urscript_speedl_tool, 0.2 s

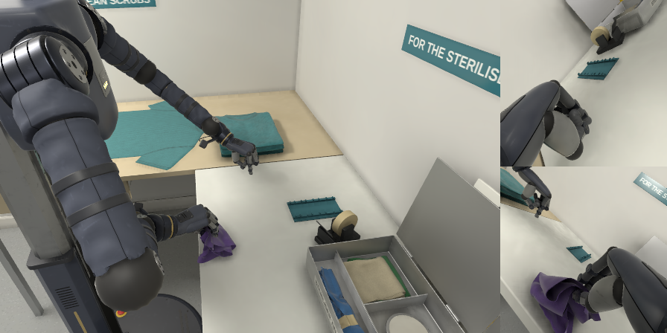R -126 678 691, 41 87 29, 70 -50 50, 1, tips 15 34 125, 22 51 126, 4 50 126, -13 47 122, -28 49 109. L -8 704 1014, 31 94 -15, -85 34 40, 0, tips 21 -45 81, 17 -48 125, 6 -44 74, -10 -40 67, -22 -39 60. Base. Camera 1611, -1 56 83, 100 1 0

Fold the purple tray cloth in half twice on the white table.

speedl(in_tool([0.012, -0.028, 0.008, -0.03, -0.10, 0.12]), a=5) # right
rq_move(255) # right
set_thumb([0.000, 0.000, 0.000]) # right
set_index([0.000, 0.000, 0.000]) # right
set_middle([0.000, 0.000, 0.000]) # right
set_ring([0.000, 0.000, 0.000]) # right
set_little([0.000, 0.000, 0.000]) # right
speedl(in_tool([0.000, 0.000, 0.000, 0.00, 0.00, 0.00]), a=5) # left
rq_move(255) # left
set_thumb([0.000, 0.000, 0.000]) # left
set_index([0.000, 0.000, 0.000]) # left
set_middle([0.000, 0.000, 0.000]) # left
set_ring([0.000, 0.000, 0.000]) # left
set_little([0.000, 0.000, 0.000]) # left
set_base([0.000, 0.000, 0.00])
